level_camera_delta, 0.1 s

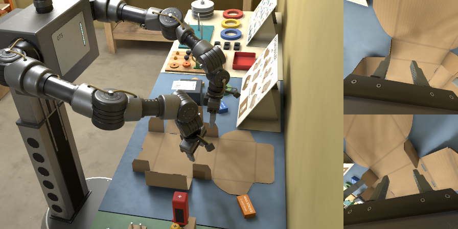R 38 985 1060, 12 93 34, -53 35 -77, 60. L 114 996 1245, -10 99 -12, -19 -14 -97, 50. Base. Camera 1103, -3 61 79, 100 6 0

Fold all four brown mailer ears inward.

R468488488496518508500 L510500523516501500500 B500500500
